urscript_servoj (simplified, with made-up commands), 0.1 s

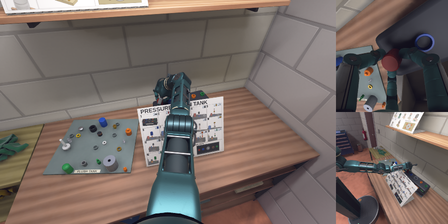R joints 6 67 31 50 -64 118, 768 43 169, 23 24 -94, -64 -69 -34, 30, tips 0 -22 153, 20 12 153, -21 12 154. Torso joints 658. Base. Camera 112 -1 726, 71 0 -70, 0 -100 0
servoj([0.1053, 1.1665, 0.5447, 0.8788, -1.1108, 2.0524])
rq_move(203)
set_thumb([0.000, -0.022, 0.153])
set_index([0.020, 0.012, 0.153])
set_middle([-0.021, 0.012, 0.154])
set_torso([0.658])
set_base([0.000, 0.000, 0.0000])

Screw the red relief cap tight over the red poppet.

servoj([0.1076, 1.1630, 0.5551, 0.8810, -1.1208, 2.0520])
rq_move(234)
set_thumb([0.000, -0.003, 0.144])
set_index([-0.003, -0.001, 0.139])
set_middle([0.005, -0.003, 0.139])
set_base([0.000, 0.000, 0.0002])
